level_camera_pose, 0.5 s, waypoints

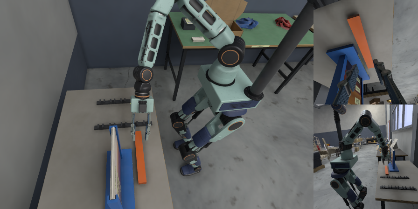R -23 706 412, 0 84 -54, 99 8 12, 45. Base. Camera 838, 6 76 65, 100 -7 0
R494676353500584446599508512045 B500500500

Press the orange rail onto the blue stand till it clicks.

R492688360509582443599500515045
